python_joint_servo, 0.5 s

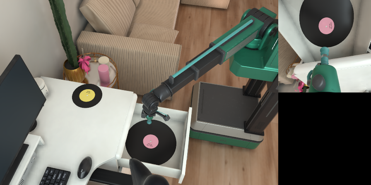R joints -49 83 151 138 0 -83 49, 546 580 757, 0 0 -100, 0 100 0, 40. Torso joints 545. Camera 453 1276 1949, 12 -59 -80, -98 -21 0
arm.servo_j([-0.862, 1.448, 0.151, 0.138, 0.002, -1.446, 0.859])
arm.gripper.move(0.040)
torso.move(0.545)

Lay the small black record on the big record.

arm.servo_j([-0.739, 1.514, 0.172, 0.160, 0.001, -1.513, 0.736])
